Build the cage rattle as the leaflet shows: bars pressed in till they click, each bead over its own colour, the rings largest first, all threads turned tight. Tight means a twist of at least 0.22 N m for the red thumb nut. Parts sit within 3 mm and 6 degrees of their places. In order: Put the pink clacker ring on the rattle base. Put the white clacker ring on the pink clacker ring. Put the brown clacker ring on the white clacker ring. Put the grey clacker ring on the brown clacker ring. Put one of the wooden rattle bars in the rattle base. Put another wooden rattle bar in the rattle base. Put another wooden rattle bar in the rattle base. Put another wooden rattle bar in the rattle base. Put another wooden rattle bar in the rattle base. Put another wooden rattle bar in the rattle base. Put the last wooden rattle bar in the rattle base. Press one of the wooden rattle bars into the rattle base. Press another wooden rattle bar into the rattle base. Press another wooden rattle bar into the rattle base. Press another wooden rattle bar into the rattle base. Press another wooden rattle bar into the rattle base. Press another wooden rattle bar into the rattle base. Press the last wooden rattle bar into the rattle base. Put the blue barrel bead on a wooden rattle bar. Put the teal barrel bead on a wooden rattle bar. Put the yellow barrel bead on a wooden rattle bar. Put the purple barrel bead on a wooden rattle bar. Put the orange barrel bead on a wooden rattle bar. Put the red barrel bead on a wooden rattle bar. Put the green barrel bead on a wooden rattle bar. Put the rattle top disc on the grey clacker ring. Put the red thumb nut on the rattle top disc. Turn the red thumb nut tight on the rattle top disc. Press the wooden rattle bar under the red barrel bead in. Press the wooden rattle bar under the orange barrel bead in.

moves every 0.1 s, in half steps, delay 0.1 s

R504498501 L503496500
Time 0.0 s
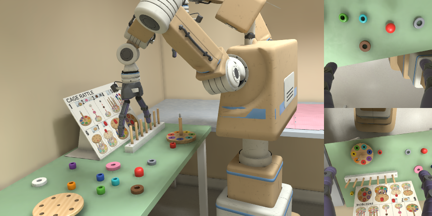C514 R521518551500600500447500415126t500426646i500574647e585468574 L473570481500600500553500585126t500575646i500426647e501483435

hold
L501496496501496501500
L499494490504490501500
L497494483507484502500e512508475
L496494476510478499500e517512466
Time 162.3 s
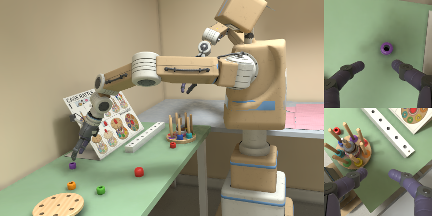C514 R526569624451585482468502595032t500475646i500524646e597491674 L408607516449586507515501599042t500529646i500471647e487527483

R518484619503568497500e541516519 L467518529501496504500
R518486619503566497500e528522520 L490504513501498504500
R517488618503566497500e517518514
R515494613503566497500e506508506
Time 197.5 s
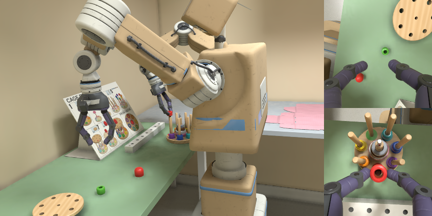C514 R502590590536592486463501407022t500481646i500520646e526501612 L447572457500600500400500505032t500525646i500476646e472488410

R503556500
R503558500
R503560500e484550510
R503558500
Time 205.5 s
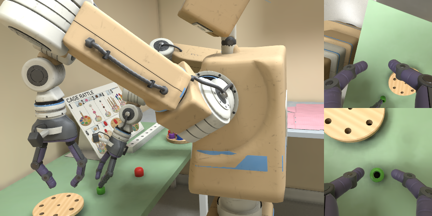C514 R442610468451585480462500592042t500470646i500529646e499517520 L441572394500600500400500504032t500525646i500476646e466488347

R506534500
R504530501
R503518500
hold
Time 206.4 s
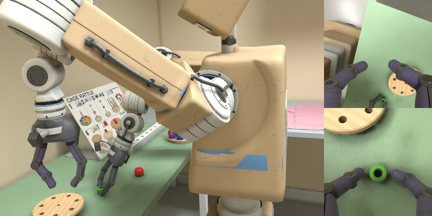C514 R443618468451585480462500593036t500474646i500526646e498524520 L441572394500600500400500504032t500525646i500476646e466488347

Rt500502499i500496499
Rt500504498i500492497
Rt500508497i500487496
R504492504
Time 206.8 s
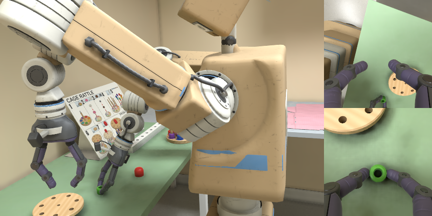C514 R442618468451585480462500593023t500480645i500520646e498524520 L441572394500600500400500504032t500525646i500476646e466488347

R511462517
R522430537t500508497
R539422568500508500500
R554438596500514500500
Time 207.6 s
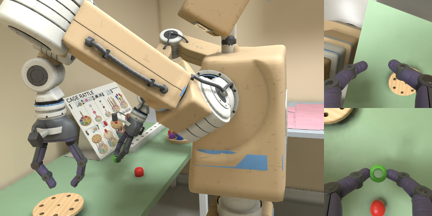C514 R457598495448584486473500596022t500481645i500519646e515505547 L441572394500600500400500504032t500525646i500476646e466488347

R529480553e538484533
Re513490507
hold
R503498500
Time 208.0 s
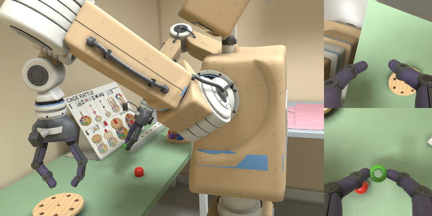C514 R462595504448584487477500597022t500481645i500519646e520503552 L441572394500600500400500504032t500525646i500476646e466488347

hold
B497495500
B493485500
B489474500
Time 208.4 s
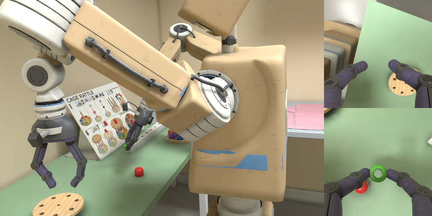C514 R463595504448585488477500597022t500481645i500519646e522503554 L442573395501600500400501504032t500525646i500476646e469488349

B485465500
B480456500
B477449500
B476444500
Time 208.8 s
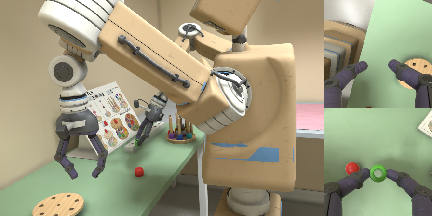C514 R476595517448585487477500597022t500481645i500519646e536503567 L455572407500600500400500504032t500525646i500476646e482488362

B475442500
B475443500
B476445499
B478451499
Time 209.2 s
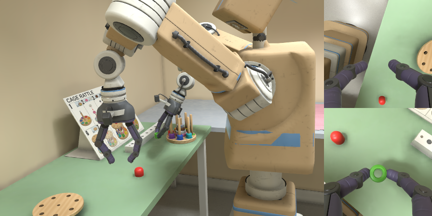C514 R495595535448585487477500597022t500481645i500519646e555503585 L474572425500600500400500504032t500525646i500476646e501488380

B480456500
B485465500
B489475500
B494486500
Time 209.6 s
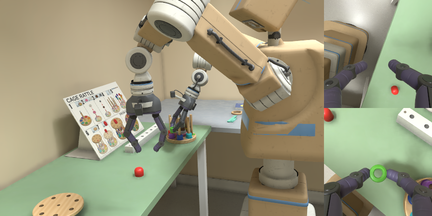C514 R508595548448584487477501597022t500481645i500519646e567503596 L488572438500600500400500504032t500525646i500476646e513488392

hold
hold
hold
hold
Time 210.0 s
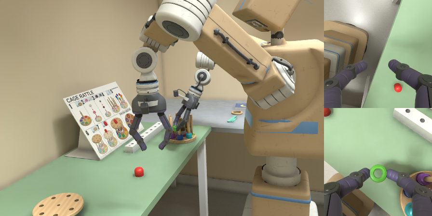C514 R509595549448585488477500597022t500481645i500519646e568503597 L488573439500600500400500504032t500525646i500476646e513488393

hold
Rt500507498i500488495
hold
hold
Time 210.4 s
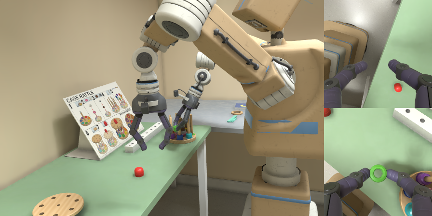C514 R510595549448585488477500597022t500480645i500519646e568503597 L489572440500600500400500504032t500525646i500476646e514488392

R517470526500502500500
R532442553500506500500
R548438581500510500500
R555454600500514500500e604502572
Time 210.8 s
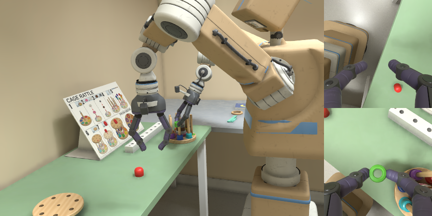C514 R513588556448584489480500598022t500480646i500519646e579498604 L489572439500600500400500504032t500525646i500476646e513488392

R562466613500518500500e614520574
R559478610501518499500e609536567
R551502593501512499500e590552552
R540526570501508499500
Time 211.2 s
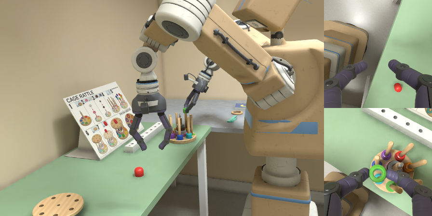C514 R525582578446584495491501600022t500480646i500519645e602506618 L489572440500600500400500504032t500525646i500476646e513488392

R524524539
R510508513
hold
hold
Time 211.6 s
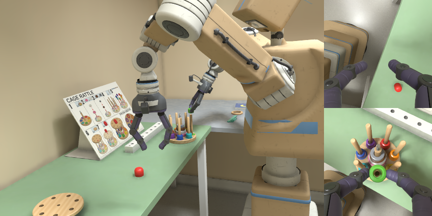C514 R529586586447585496493500600022t500480646i500519645e607510621 L489572440500600500400500504032t500525646i500476646e513488393

hold
hold
hold
R500496497
hold
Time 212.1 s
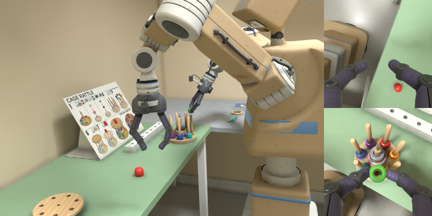C514 R529586586447585497494500600022t500480646i500519645e606510621 L489572440500600500400500504032t500525646i500476646e513488393

hold
hold
R501504499t500509497i500489497
R501512499
R501518499
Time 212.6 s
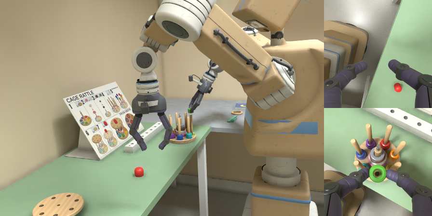C514 R529587585447585497494500600022t500480646i500519646e605510621 L489572440500600500400500504032t500525646i500476646e513488393

R501522499
R501534499
R503548500e489540508
R503556500e490548510
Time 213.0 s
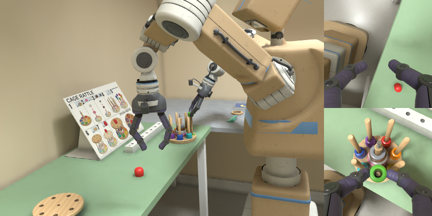C514 R529594585447585497494500600022t500481646i500519646e603515622 L489572440500600500400500504032t500525646i500476646e513488393

R503558500e490542507
R503560500
R501556499
R501548499
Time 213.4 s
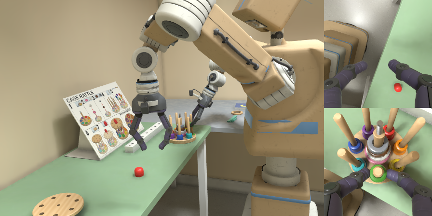C514 R529606585447585497494500600022t500481646i500519646e601524623 L489572440500600500400500504032t500525646i500476646e513488392

R503536500t500506498i500491497
R503518500t500502499i500497499
Rt500499500i500501500
Rt500497500i500503500
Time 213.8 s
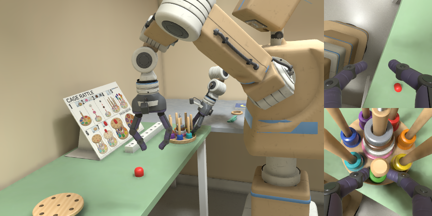C514 R529613586447585497494500600024t500480646i500520646e601527623 L489572440500600500400500504032t500525646i500476646e513488392

Rt500497500i500503500
hold
Ri500502500
Rt500499500
Rt500499500
hold
Ri500501500
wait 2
R501470499 L476508498500514506500
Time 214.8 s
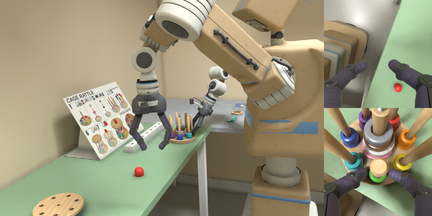C514 R529613586447585497494500600032t500475646i500524646e601527623 L489572440500600500400500504032t500525646i500476646e513488392

R501440499 L446518499498530513500
R501420499 L418530499494546520500e467524526
R501418499 L402536500491556523500e461532529
R501414499 L393542499488562525500e459540529
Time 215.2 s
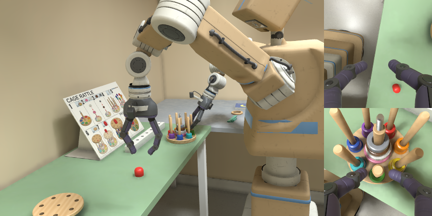C514 R529601586446584496493500600032t500475646i500525646e604520623 L476577440491600498404492528032t500525646i500476646e508492397

R501412499 L390542498487564527500e459546526
R503416503 L391540500484562527500e460550525
R506418509499502499500 L391540500481562527500e463554528
R512426524500518497500 L391540500477560525500e466558528
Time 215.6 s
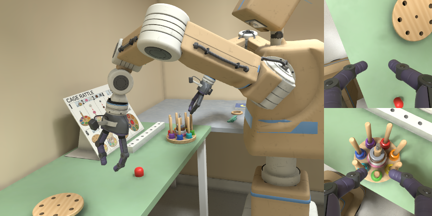C514 R529584586446584497494500600032t500475646i500525646e608511621 L452586440474596496428483568032t500525646i500476646e500502402

R519436540499538496500 L391542500476560524500e467562529
R523454553500558494500 L390542498474558525500e469570528
R525474557500568494500 L393542499471556525500e473572529
R518488538500548494500 L408534497474548522500e478556532
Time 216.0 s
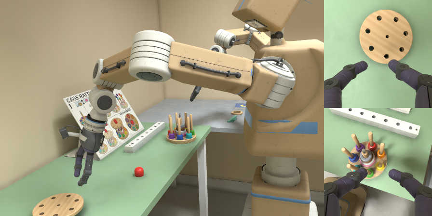C514 R533573596450586511524501597033t500475646i500525646e609503619 L429595440458590494465490593032t500525646i500476646e494516408

R510494516500520497500 L429524499479538518500e487540527
L460512499487522513500e494526514
R503498500 Le494518508
hold
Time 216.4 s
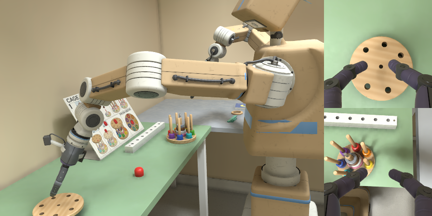C514 R534572599453587518538501593033t500475646i500525646e608502618 L416600440448585493487500599032t500525646i500476646e492521412

hold
hold
hold
L504496501
hold
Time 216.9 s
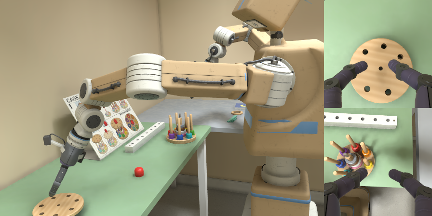C514 R534572599453587518538500593033t500475646i500525646e608502618 L416600440447585493487500599032t500525646i500476646e492521411

hold
L501498501
hold
hold
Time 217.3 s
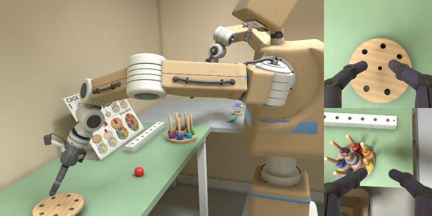C514 R534572599453587518538500593033t500475646i500525646e608502618 L416600440447585493487500599032t500525646i500476646e492521412

Lt500505501i500496501
Lt500524503i500476503
Lt500551496i500448497
Lt500558486i500438486
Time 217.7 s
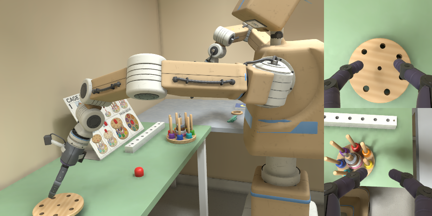C514 R534572599453587518538500593033t500475646i500525646e608502618 L416600440447585493487500599083t500551649i500451650e492521412

Lt500549478i500447479
Lt500528483i500469483
hold
Li500495496
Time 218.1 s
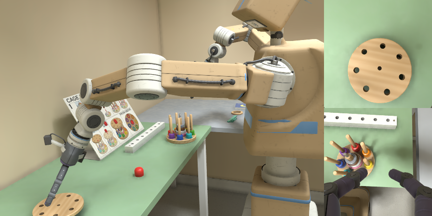C514 R534572599453587518538500593033t500475646i500525646e608502618 L416600440447585493487500599126t500596632i500400630e492521412

Lt500506494
Lt500501498
L503510500t500490509i500506504
L504534501t500489509
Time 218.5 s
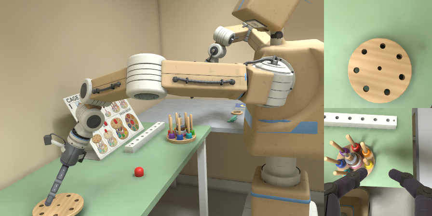C514 R534572599453587518538500593033t500475646i500525646e608502618 L416601440447585493487500599126t500599629i500400630e492522412

L504550501t500495504i500506503
L504554501t500497502i500505503
L503548503i500505503
L504544501t500495503i500505503
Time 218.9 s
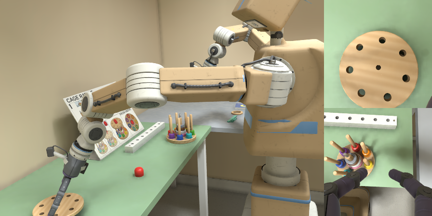C514 R534572599453587518538500593033t500475646i500525646e608502618 L416612441448585493487500599126t500592635i500407634e491528414

L503530500t500499500i500502501
hold
hold
Lt500501500
